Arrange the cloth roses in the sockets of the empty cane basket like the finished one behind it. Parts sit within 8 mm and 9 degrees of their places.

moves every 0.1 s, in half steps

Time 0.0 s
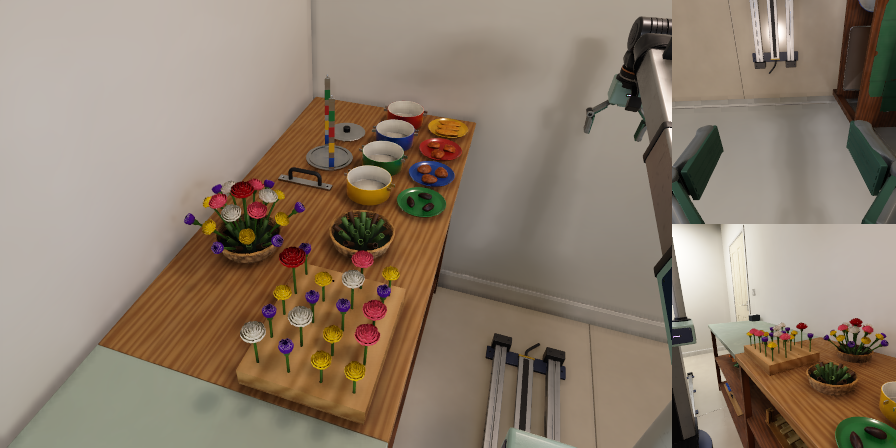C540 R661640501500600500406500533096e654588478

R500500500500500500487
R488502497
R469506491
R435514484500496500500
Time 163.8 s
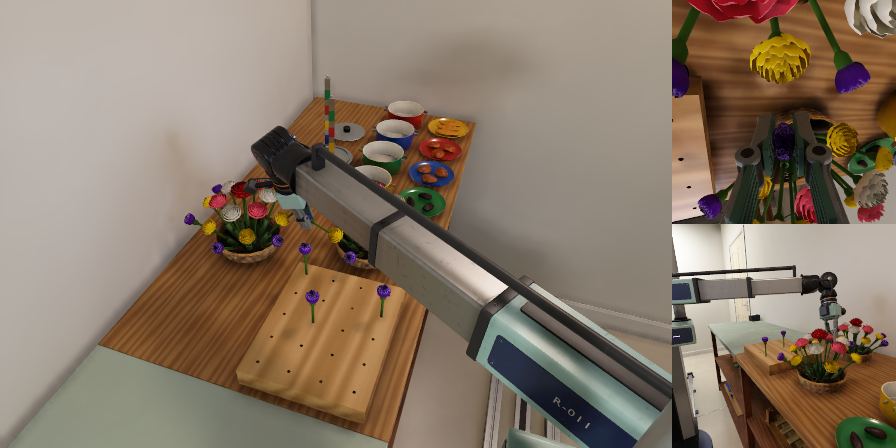C540 R485674464522594525512472595015e489622430

R510512503
R513512502
R513510502
R513510502
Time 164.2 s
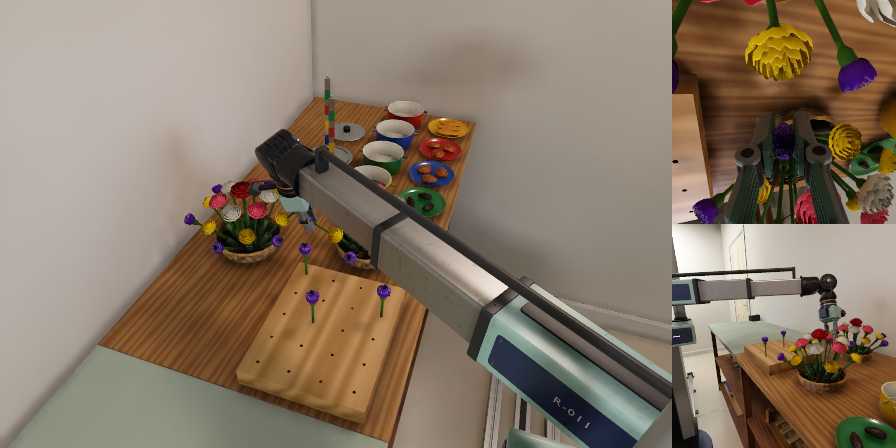C540 R487676464522594525512472595015e490623431

R513510502
R513510502
R513510502
R510510503
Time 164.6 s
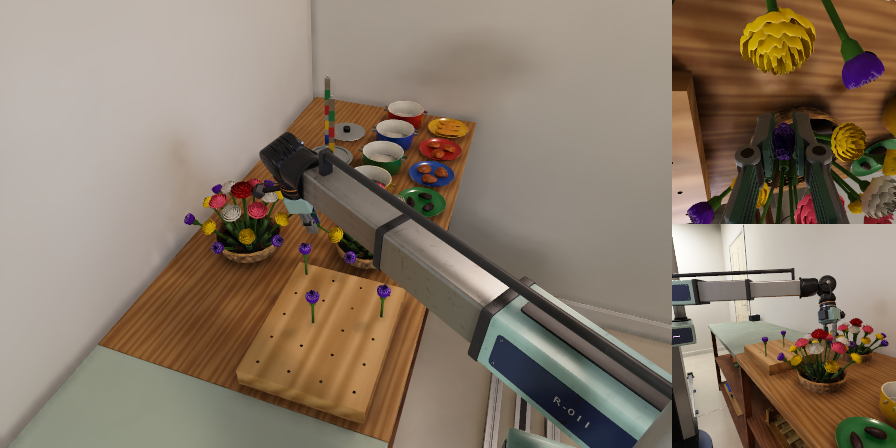C540 R489678465522594525512472595015e492625431

hold
R504504502
hold
hold
R500500500500500500523
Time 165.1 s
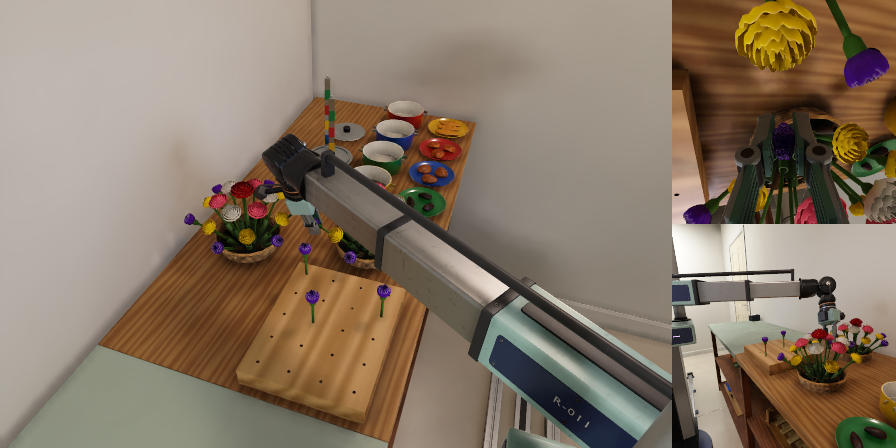C540 R489679465522594525512472595015e493625431

hold
hold
hold
hold
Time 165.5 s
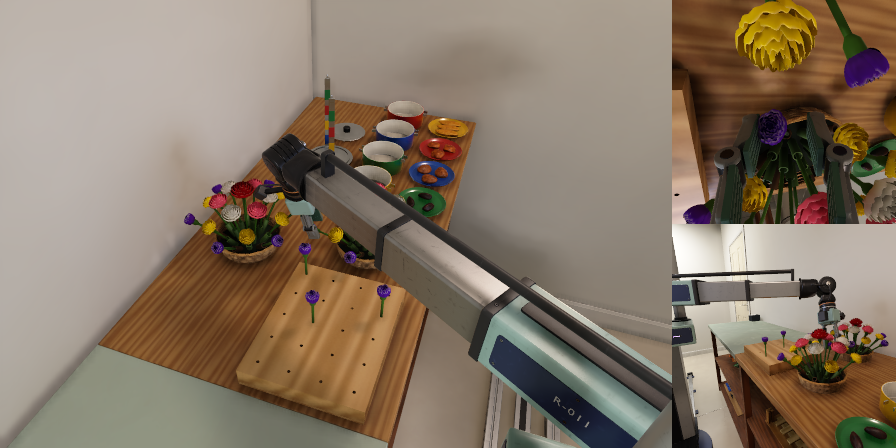C540 R489679465522594525512472595038e493625431

hold
R496496500
R481482497
R467464490
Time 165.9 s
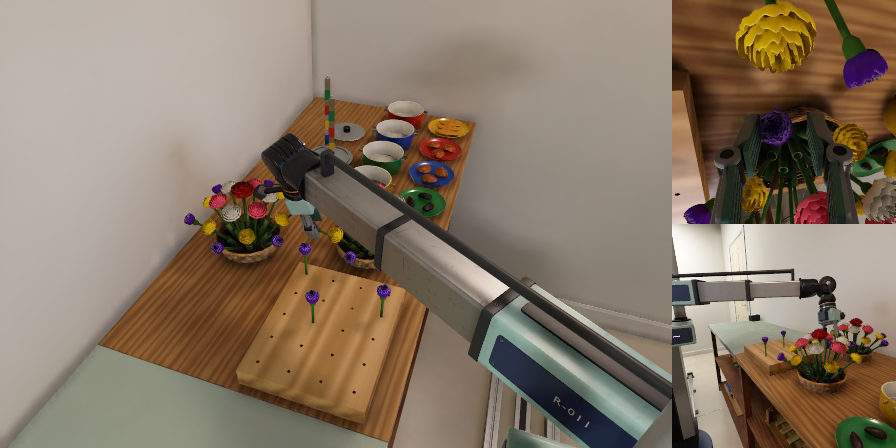C540 R489678465522594525512472595038e492625431

R458446473498500504500
R458432450496502509500
R471428419492502516500
R488430394489502523500
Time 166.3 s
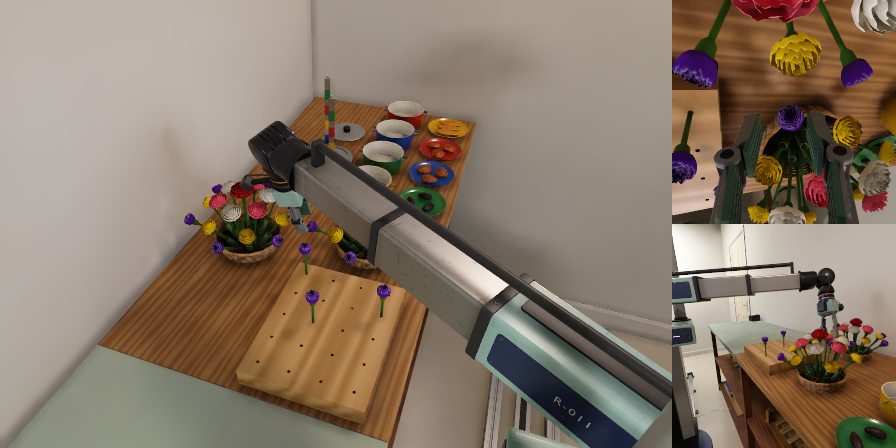C540 R483671460520595524513473595038e489616426

R504444373487502527500
R515460360484504528500
R522476355484504528500
R526488352483504530500
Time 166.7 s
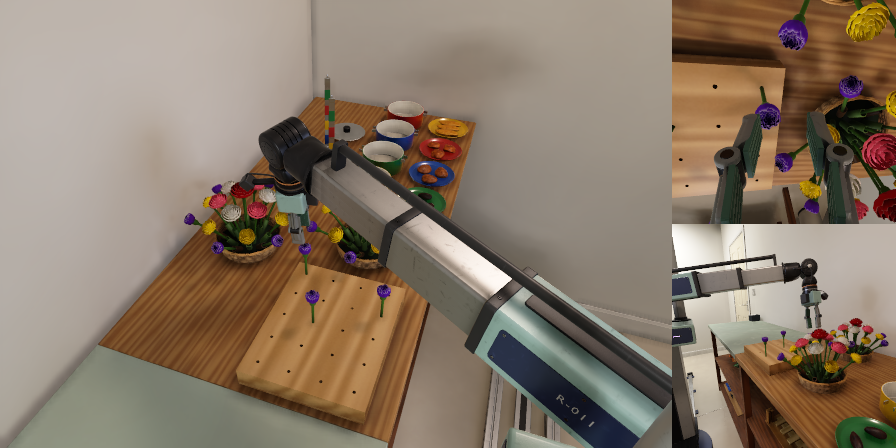C540 R484662438505599516518483597038e498608411

R529496354483504530500
R530506357483504530500
R528518367485502526500
R523532384487502522500
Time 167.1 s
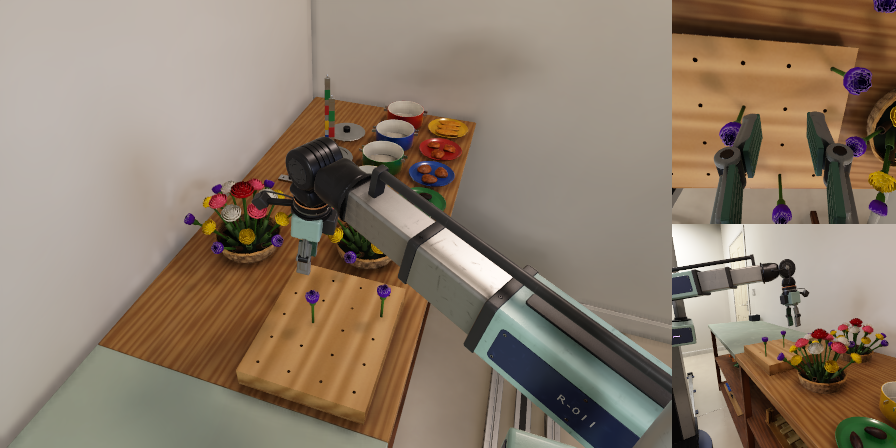C540 R488661419491599509522493597038e511609393

R516548417
R512560448494500508500
R505558476
R503548490
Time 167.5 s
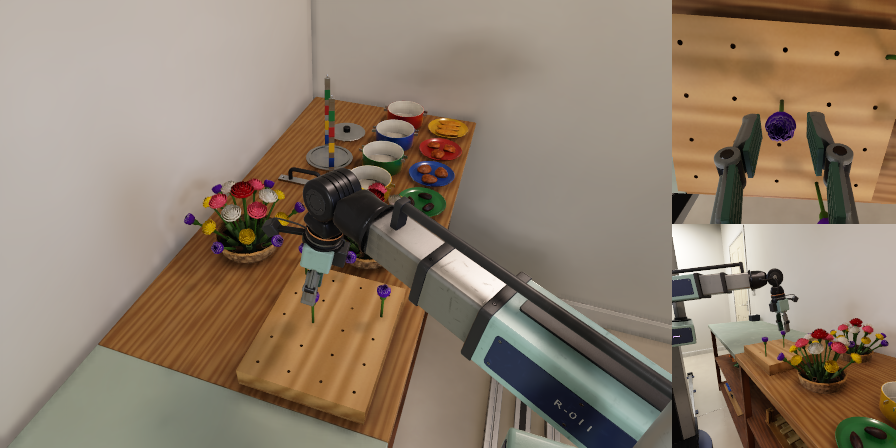C540 R491670405483599504522499597038e517616385

hold
hold
R500506500
hold
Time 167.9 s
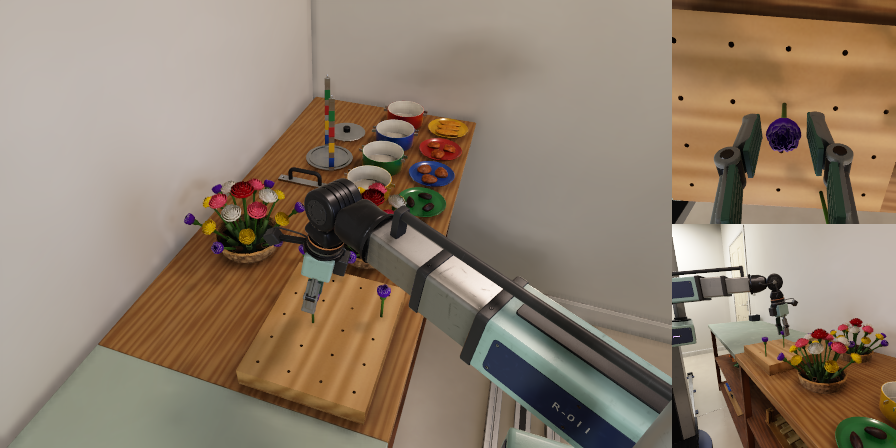C540 R491673405483598504522500597038e518619385

R500502500
hold
R500500500500500500477
hold
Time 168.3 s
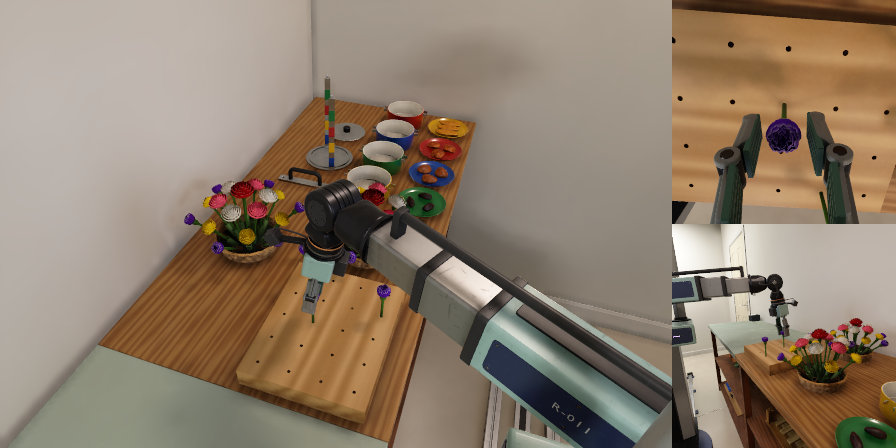C540 R491674405483598504522500597038e518619385

hold
hold
hold
hold
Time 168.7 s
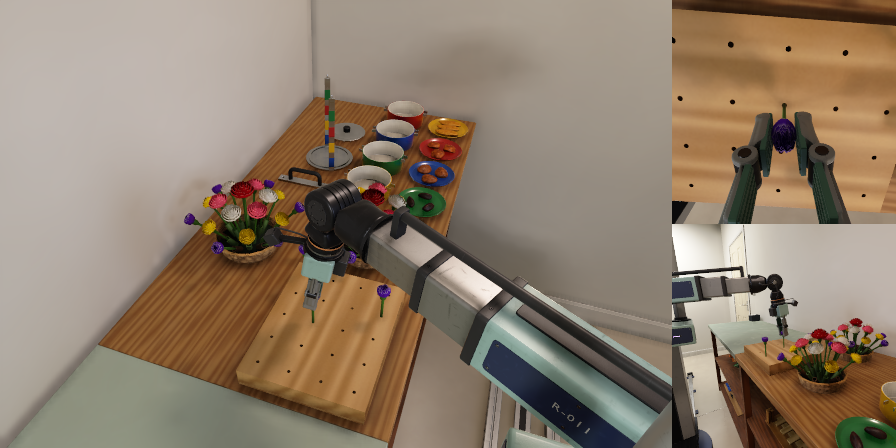C540 R491673405483598504522500597017e517619385

hold
hold
R500476500
R500450500
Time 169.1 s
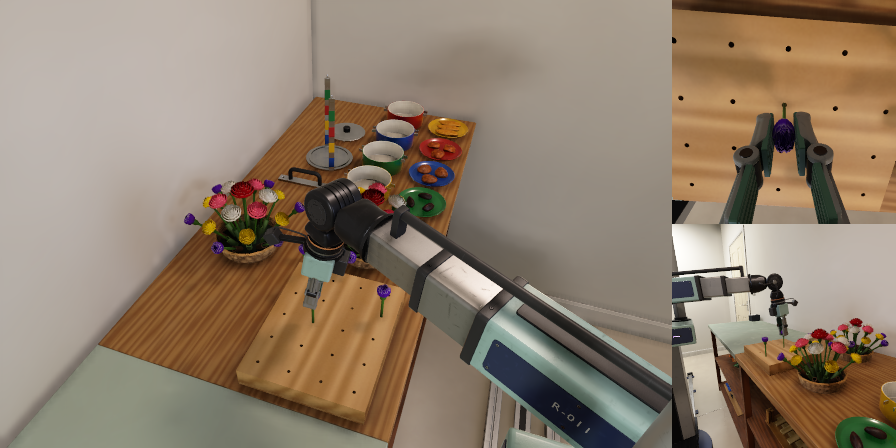C540 R491672405483598504522500597016e518619385

R504420502
R512404508
R536408527499502506500
R563422544497502510500
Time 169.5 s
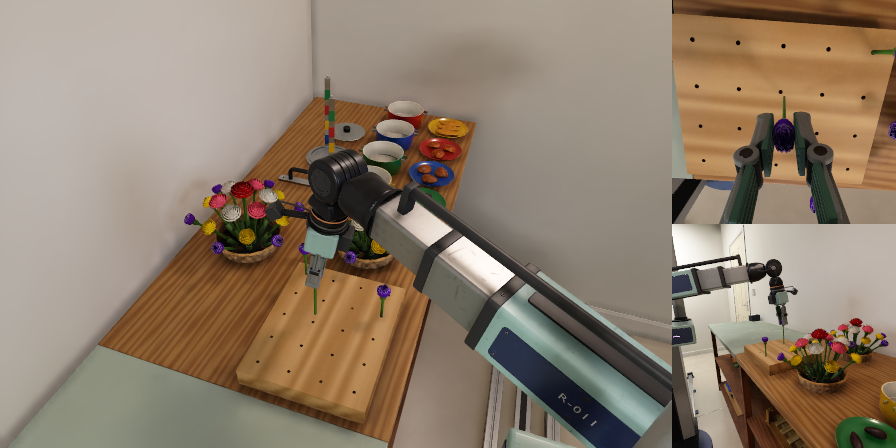C540 R493658407482598504523500597016e519608386

R591442565496500518500
R609458578495500524500
R617468584495500529500
R622476587496500531500
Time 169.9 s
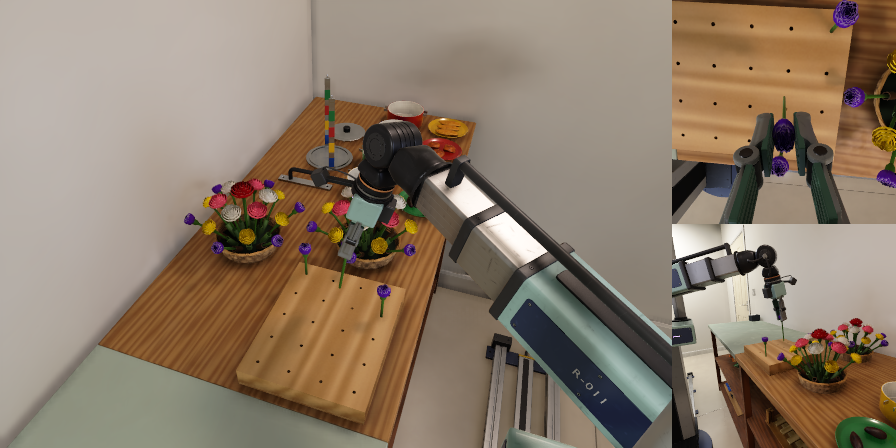C540 R509652419470595501522506597016e537602396

R623478589496500531500
R623482589496500531500
R623482589496500531500
R623484589494500530500
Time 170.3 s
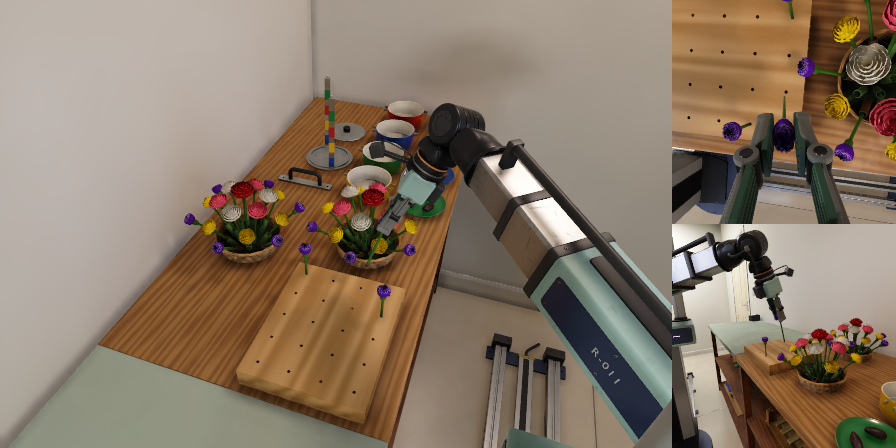C540 R528649432454589499521512597016e560603408

R622486591494500530500
R621488595494502530500
R616490599494502530500
R612492604496502531500
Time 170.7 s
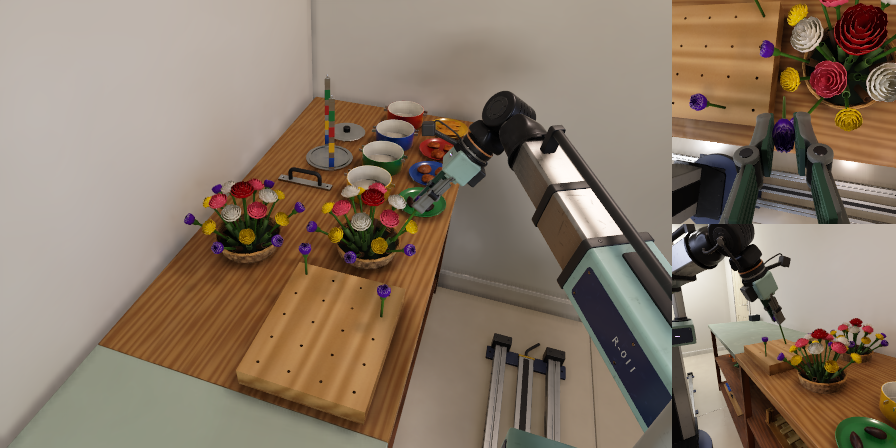C540 R547647447440580496519519596016e582605423

R603498613496500531500
R593506619496500531500
R579526621494500530500
R562548615494500530500
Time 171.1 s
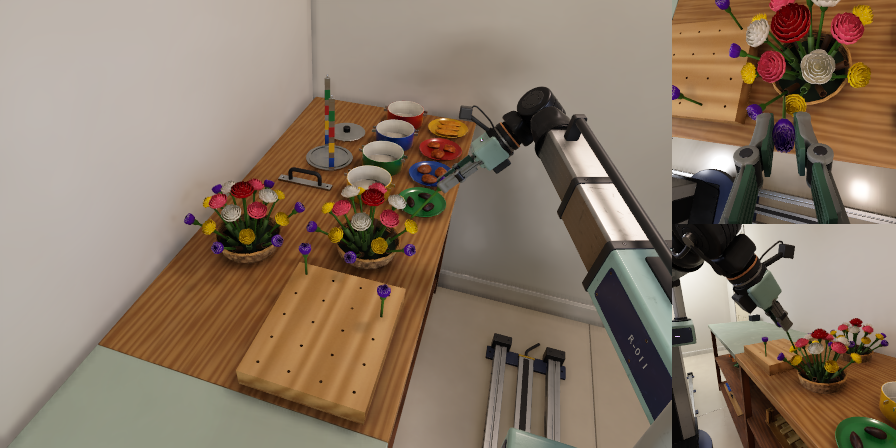C540 R561648465427568494515525596016e601610441

R539580597495500529500
R518604576494500526500
R496606549497500519500
R481592529
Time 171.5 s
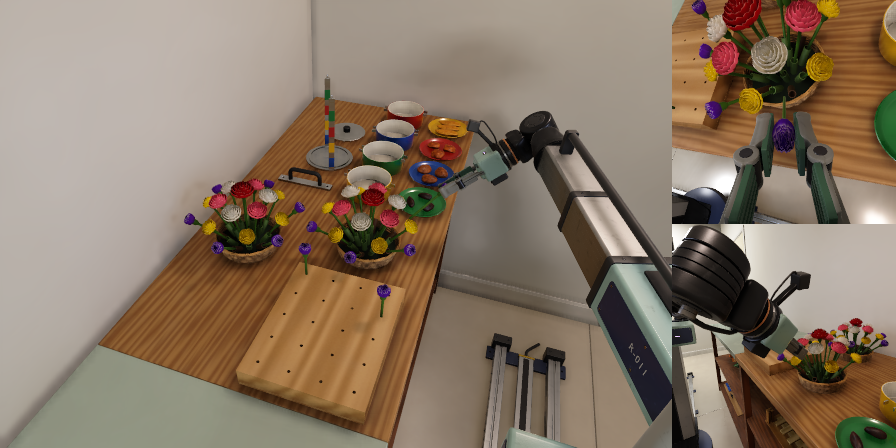C540 R564661476419558492511529595016e609627456

R479560512500500504500
hold
hold
hold
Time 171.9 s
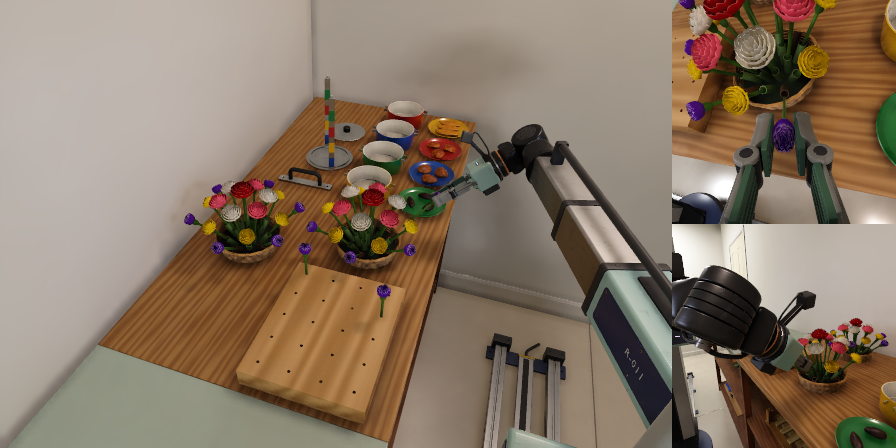C540 R561668478418557492511529595016e608635457

hold
R489512499
R481522497
R473530496
R471530495
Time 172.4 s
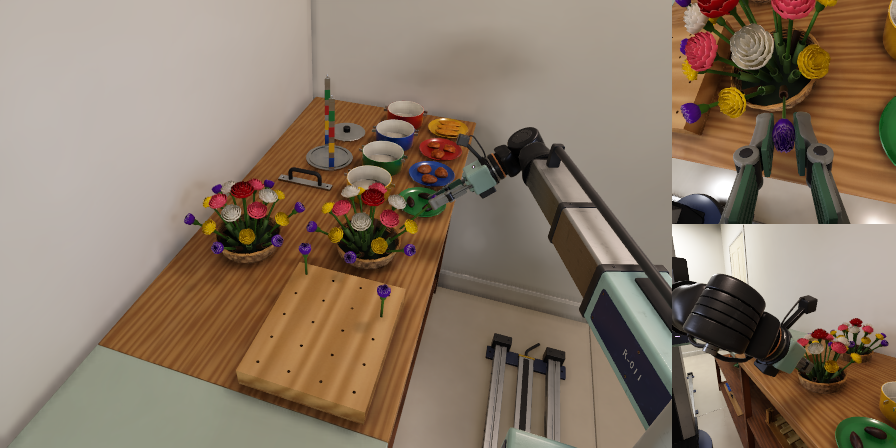C540 R560670478418557492511529595016e606637457

R470528494
R470528494
R470526494
R474524494
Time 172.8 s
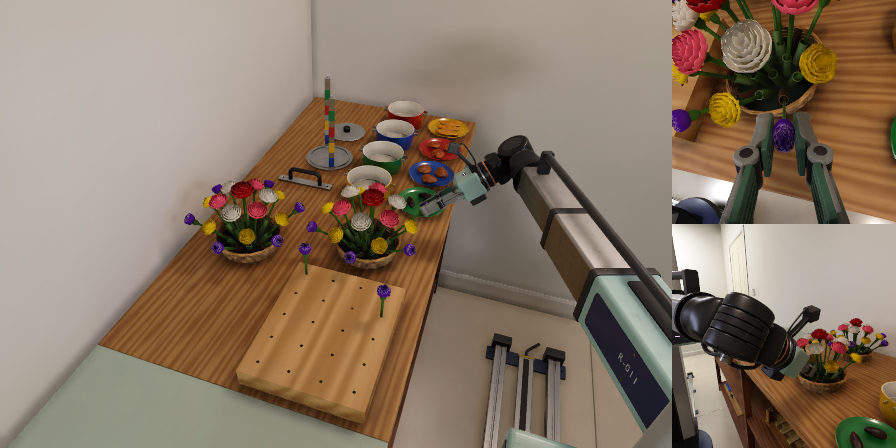C540 R554675477418557492511529595016e602641456

R482516496
R490510497
hold
hold
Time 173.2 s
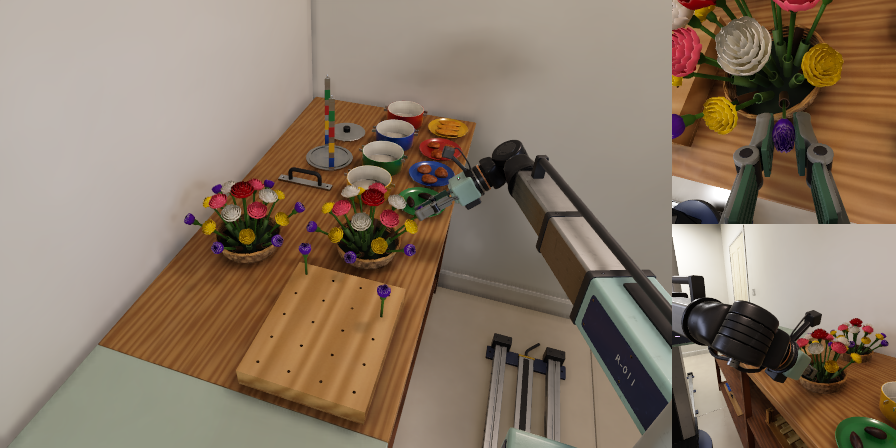C540 R552677476418557492511529595016e600642456

hold
R500500500500500500521
hold
hold
hold
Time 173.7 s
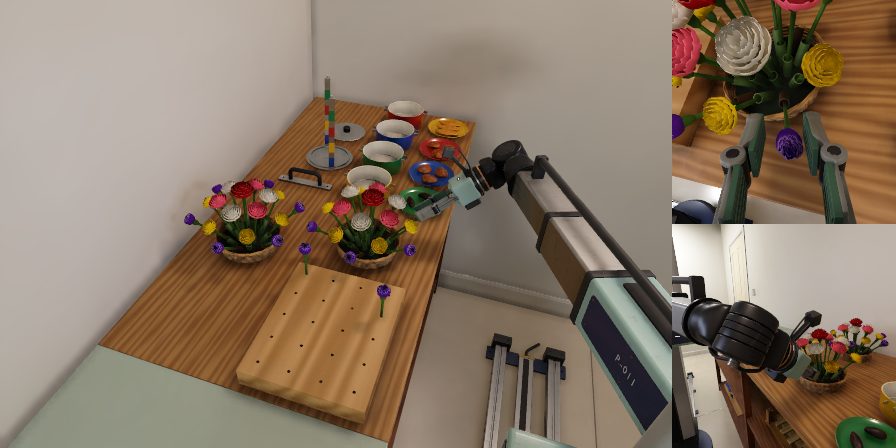C540 R552677476418557492511529595038e600643456

R502498501
R513486500
R526470497
R527456477502502496500
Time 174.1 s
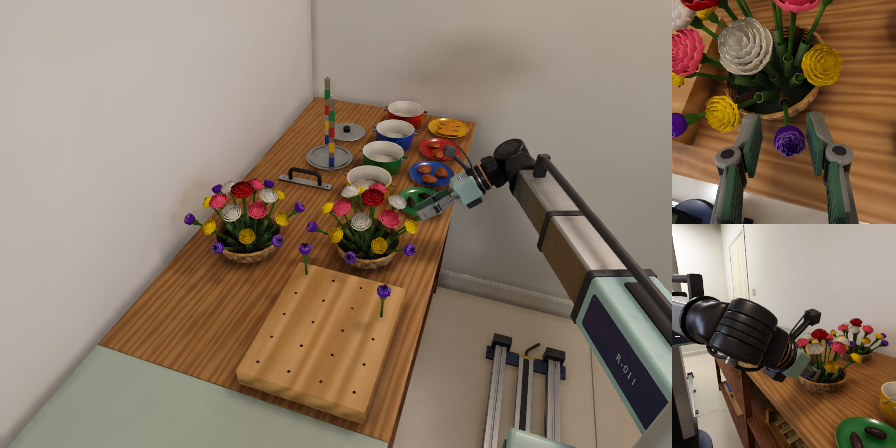C540 R554676476418557492511529595037e601641456

R514448453503502490500
R489448419507502481500
R462454390509502473500
R444464374510502467500
